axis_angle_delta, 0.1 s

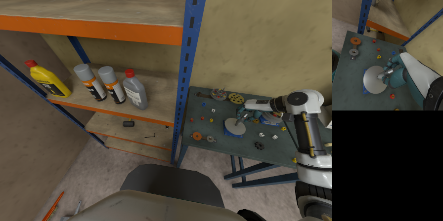R 459 -334 119, -5 5 -100, 57 82 2, 16, tips 15 29 124, 23 61 125, 5 60 125, -10 43 56, -22 42 51. Base. Head 9 51. Camera 80 6 604, 60 10 -79, 15 -99 -1

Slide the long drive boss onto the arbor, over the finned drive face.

position: 0.0 0.0 -2.1; rotation: -0.52 -0.85 -0.07 0.1; gripper: 0.1; thumb: 0.0 1.2 -0.3; index: -0.1 -0.5 -0.2; middle: 0.0 -0.5 -0.2; ring: 0.0 0.0 0.0; little: 0.0 0.0 0.0
base: 0.0 0.0 0.0
